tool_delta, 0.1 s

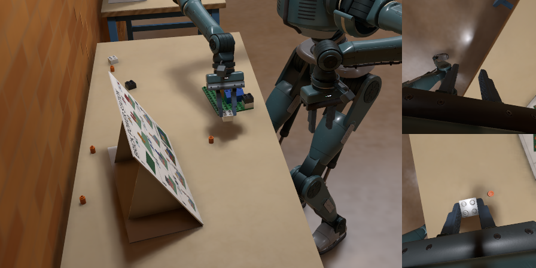R 42 884 1365, 5 90 -42, -99 -1 -12, 30. L 283 810 1168, 0 100 0, -96 0 -29, 39. Base. Camera 977, -3 58 82, 100 4 0

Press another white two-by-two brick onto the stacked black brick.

R462473475503499495490 L500500500 B500500500
